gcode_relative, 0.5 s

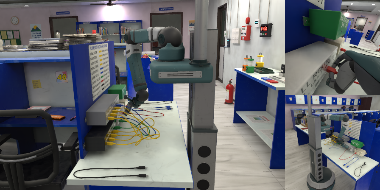R 354 -307 36, 53 1 -85, 9 -99 5, 3, tips 17 34 106, 19 59 109, 6 45 62. Base. Camera 98 1180 546, 9 -97 -24, -100 -8 -3

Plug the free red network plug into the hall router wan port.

G91 G1 X0.9 Y-2.0 Z-0.5 A0.0 B0.0 C-0.2 S0.0
